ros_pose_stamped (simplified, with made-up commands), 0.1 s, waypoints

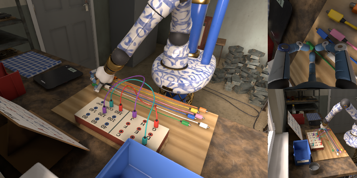R 434 -271 22, 1 -61 -79, -1 79 -61, 18, tips 0 -17 132, 15 8 132, -15 8 132. Base. Camera 968 263 521, -71 -41 -58, -52 85 3
pose: {position: {x: 0.4336, y: -0.2710, z: 0.0219}, orientation: {x: -0.008, y: 0.947, z: -0.320, w: 0.001}}
gripper: {position: 0.0176}
thumb: {thumb_x: 0.0000, thumb_y: -0.0166, thumb_z: 0.1324}
index: {index_x: 0.0149, index_y: 0.0083, index_z: 0.1322}
middle: {middle_x: -0.0147, middle_y: 0.0081, middle_z: 0.1323}
base: {forward: 0.0000, left: 0.0000, turn_left: 0.000}

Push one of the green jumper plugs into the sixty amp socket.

pose: {position: {x: 0.4337, y: -0.2710, z: 0.0187}, orientation: {x: -0.008, y: 0.947, z: -0.320, w: 0.003}}
gripper: {position: 0.0182}
index: {index_x: 0.0146, index_y: 0.0086, index_z: 0.1325}
middle: {middle_x: -0.0149, middle_y: 0.0086, middle_z: 0.1329}
base: {forward: 0.0001, left: 0.0003, turn_left: 0.000}
